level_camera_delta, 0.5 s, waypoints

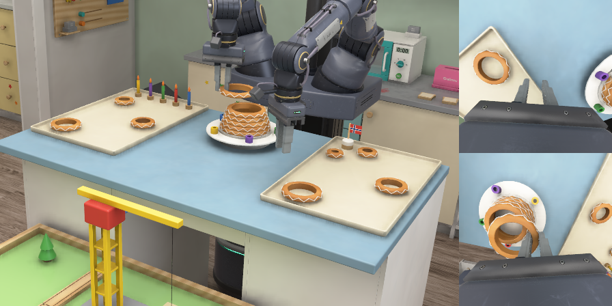R 5 558 1810, 0 100 0, -98 0 18, 14. L 161 620 1542, 0 100 0, -37 0 93, 26. Base. Camera 704, 2 39 92, 100 -5 0

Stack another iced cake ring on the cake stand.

R526521480499501500494 L528528428499504500500 B500500500
